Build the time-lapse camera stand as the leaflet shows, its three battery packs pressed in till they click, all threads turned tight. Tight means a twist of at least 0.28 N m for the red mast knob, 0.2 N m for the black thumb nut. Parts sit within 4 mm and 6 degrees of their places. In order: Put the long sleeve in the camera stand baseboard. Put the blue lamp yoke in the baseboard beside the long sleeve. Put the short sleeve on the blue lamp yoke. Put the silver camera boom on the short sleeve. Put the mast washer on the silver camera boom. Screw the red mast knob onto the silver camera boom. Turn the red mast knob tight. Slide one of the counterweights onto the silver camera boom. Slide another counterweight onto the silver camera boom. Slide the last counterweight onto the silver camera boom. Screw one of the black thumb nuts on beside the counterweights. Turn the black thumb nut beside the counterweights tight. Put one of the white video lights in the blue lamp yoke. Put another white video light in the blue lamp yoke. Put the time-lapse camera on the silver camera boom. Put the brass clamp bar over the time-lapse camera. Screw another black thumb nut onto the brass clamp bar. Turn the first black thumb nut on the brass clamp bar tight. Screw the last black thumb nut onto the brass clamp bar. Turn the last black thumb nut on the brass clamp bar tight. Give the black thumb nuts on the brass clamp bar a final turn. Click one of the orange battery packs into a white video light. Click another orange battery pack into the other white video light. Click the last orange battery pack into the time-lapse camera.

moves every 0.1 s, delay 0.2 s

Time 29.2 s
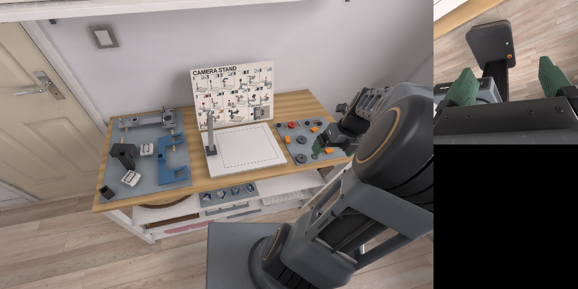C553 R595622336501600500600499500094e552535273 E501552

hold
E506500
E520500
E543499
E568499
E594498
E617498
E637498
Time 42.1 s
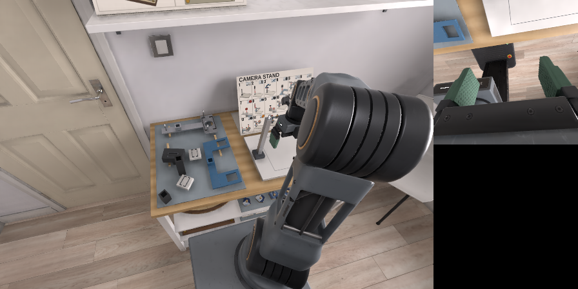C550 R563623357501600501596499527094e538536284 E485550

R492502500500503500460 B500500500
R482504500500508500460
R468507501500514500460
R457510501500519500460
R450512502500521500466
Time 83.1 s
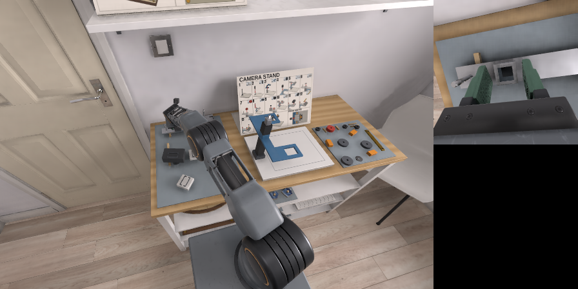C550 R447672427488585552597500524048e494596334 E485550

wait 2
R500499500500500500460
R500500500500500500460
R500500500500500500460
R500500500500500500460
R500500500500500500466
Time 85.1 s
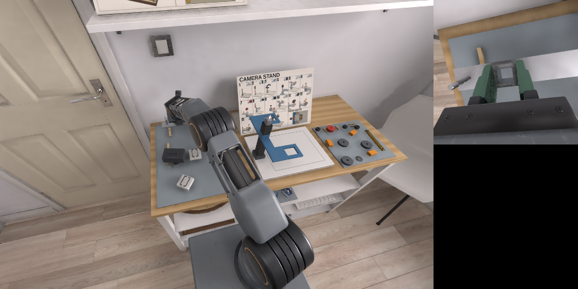C550 R453656423487584552597501524032e497581330 E485550

R525450482
R525451482500499498500
R524451482
R524451482
R525450482
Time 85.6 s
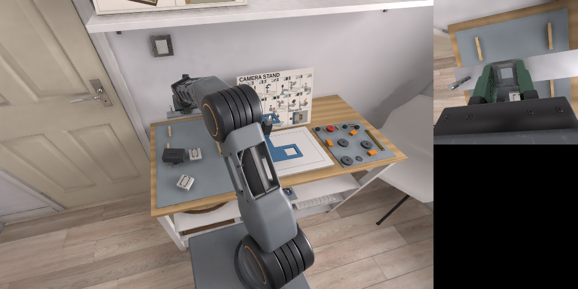C550 R466630413487585552597500524032e507558318 E485550

R525451482500499499500
R527455481
R531461481
R537472480
R544484479
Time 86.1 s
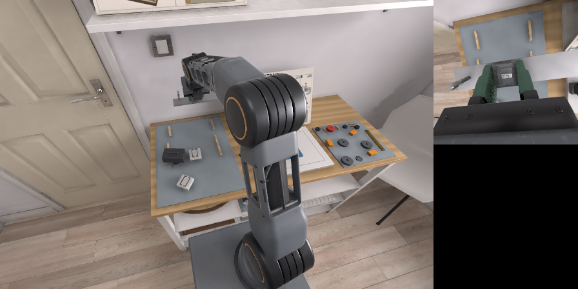C550 R480606403486585551597501525032e518544303 E485550

R549493478
R551497478500499498500
R552498478
R553498478
R553498481
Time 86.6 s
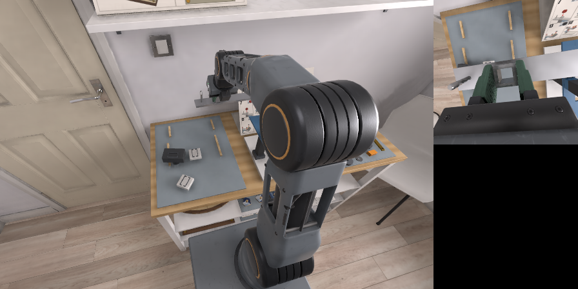C550 R504600392486585551596501526032e528536287 E485550

R554499485
R555499491
R556499495
R552501497501500498500
R544503498
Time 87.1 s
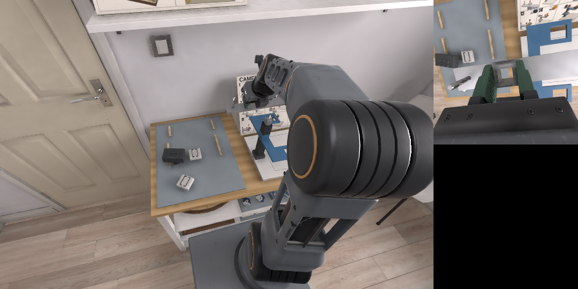C550 R533600384486585551596500526032e533534277 E485550

R530505499
R517506500
R507504500
hold
hold
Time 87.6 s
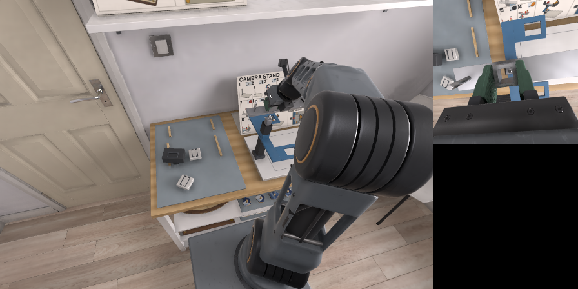C550 R550603383486585551596500526032e536535279 E485550

hold
R501501499501500498500
R501504498
R501510497502500498500
R501515497
R501517498
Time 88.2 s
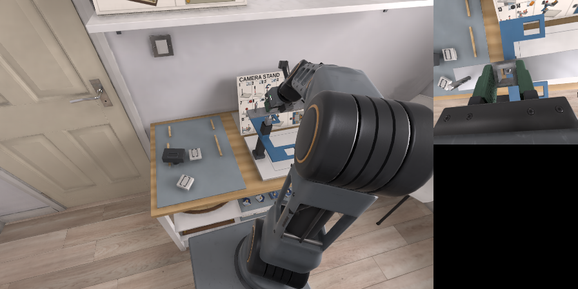C550 R551604383487585552596499526032e536535279 E485550

R501516499
R501512499
R501508500
R500504500
R500504499
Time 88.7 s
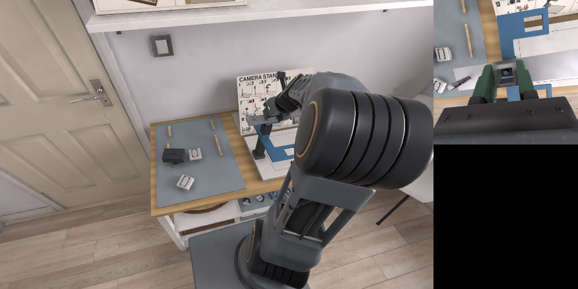C550 R551613382487584552596498526032e537535281 E485550

hold
hold
hold
R501502498
R501505498
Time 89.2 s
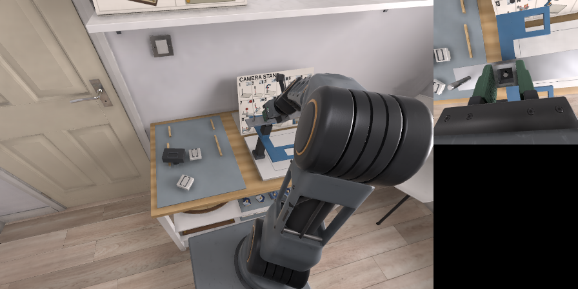C550 R551615382487584553597498526032e537535282 E485550

R501508498
R501509498
R501508498
R501505498
hold
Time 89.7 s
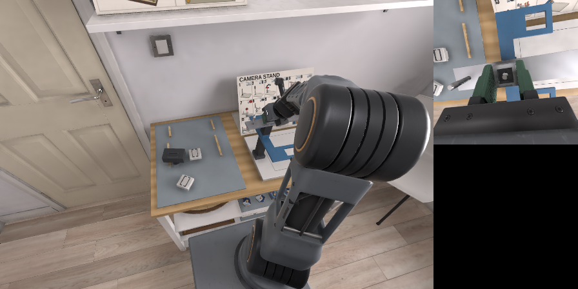C550 R551619382487584553597498526032e537536284 E485550

hold
hold
R501501499500500500511
hold
hold
hold
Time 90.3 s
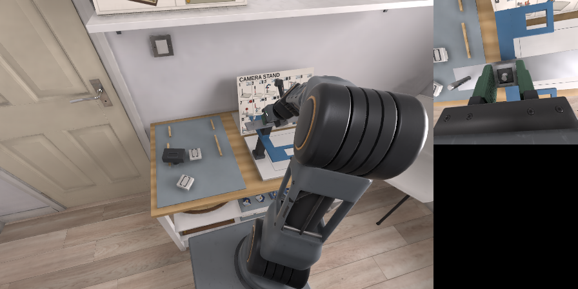C550 R551619383487584553597499526032e538536285 E485550

R500499499
R500495500
R500489499
R502482493497500499500
R505477484493500498500
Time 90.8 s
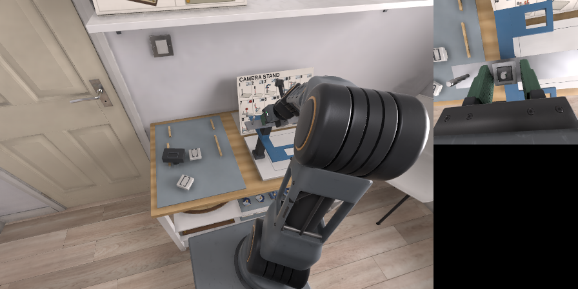C550 R551619382487584553597498526043e537536284 E485550

R510477471488500497500
R514480460483500496500
R517482453480500495500
R517482450478499494500
R517483451479500495500
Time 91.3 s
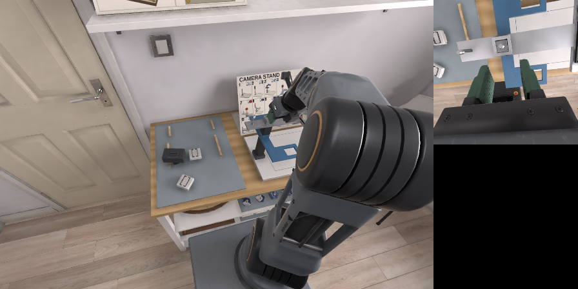C550 R555608371491592538596498526043e535534275 E485550

R516485455480500495500
R512488465485500496500
R507492478490500498500
R504496489494500499500
hold
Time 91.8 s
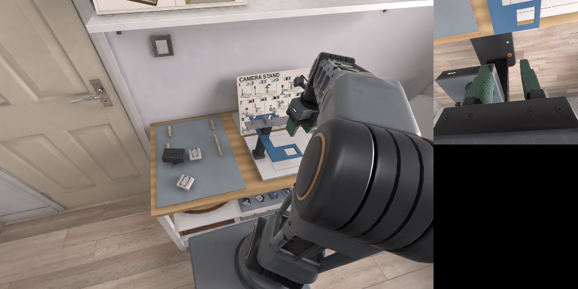C550 R563599347500600505596498527043e532534266 E485550

R500501500
hold
hold
hold
B499500502
B497500508
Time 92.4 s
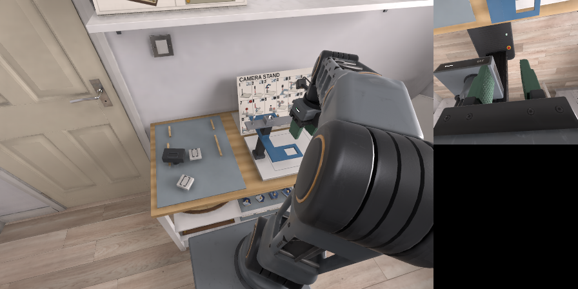C550 R564598344501600500596499527043e532534266 E485550

B494500518
B491500529
B487500538
R499500500 B484499545
B482499553
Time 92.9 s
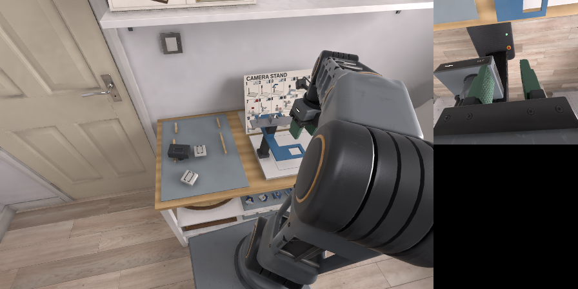C550 R564598344501600500596499527043e532534267 E485550

B480499559
B477499565
B475498571
B473498576
B473498578
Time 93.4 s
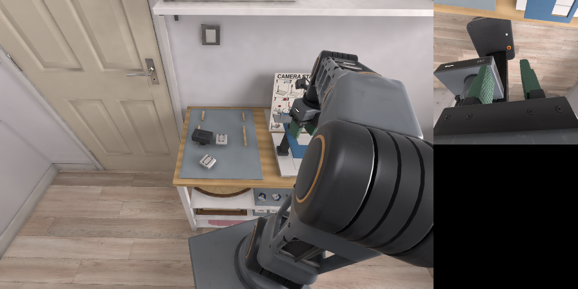C550 R564598344501600500596499527043e532534268 E485550

B472498579
B471498582
B471498581
B472498580
B473498578
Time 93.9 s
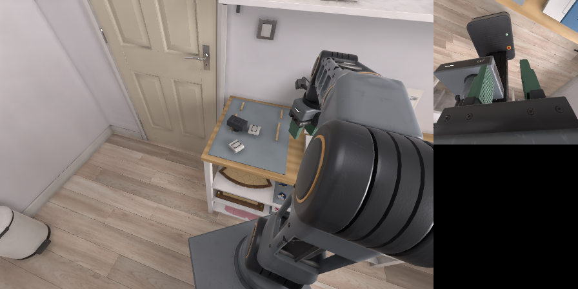C550 R564598344501600500596499527043e532534268 E485550

B474498575
B476498570
R500500500 B477498564
B479498557
B482499550
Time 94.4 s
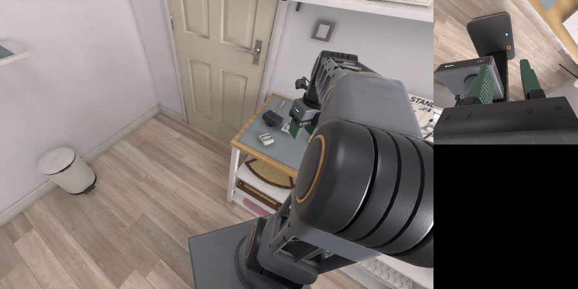C550 R564598344501600500596499527043e532534268 E485550

B485499542
B488499535
B491499527
R501500500 B494499517
B497499508
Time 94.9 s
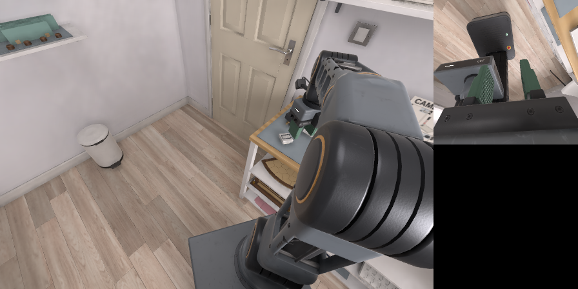C550 R564598344501600500596499527043e532534267 E485550

B496499502
B491499500
B483499499
B474499498
B466500496
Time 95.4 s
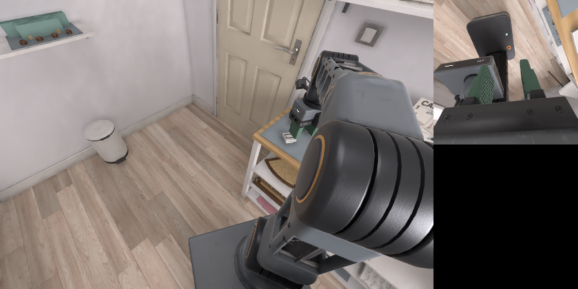C550 R564598344501600500596499527043e532534267 E485550

B459500495
B453500496
B447500497
B442500497
B438500497
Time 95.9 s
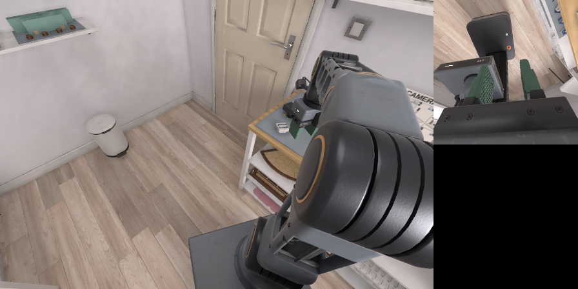C550 R564598344501600500596499527043e532534269 E485550

B434500497
B431501497
B429501497
B428501498
B429501499
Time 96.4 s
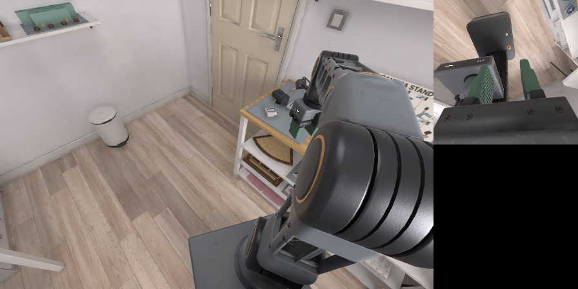C550 R564598344501600500596499527043e531534270 E485550

B430501500
B433500501
B436500501
B439500500
B444500499
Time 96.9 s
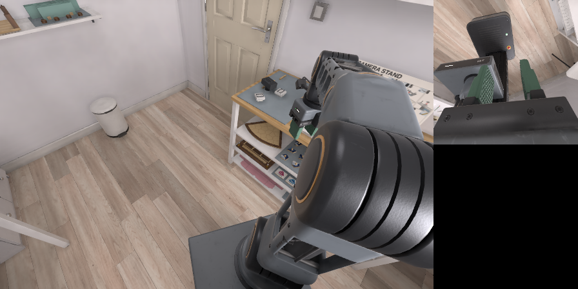C550 R564598344501600500596499527043e531534270 E485550

B450500500
B456500500
R500500501 B463500500
B470500500
B478500500
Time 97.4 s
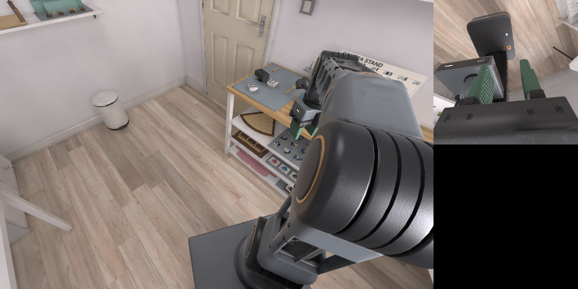C550 R564598344501600500596499527043e532534268 E485550

B486500500
hold
B502500497
B509500490
B517500480
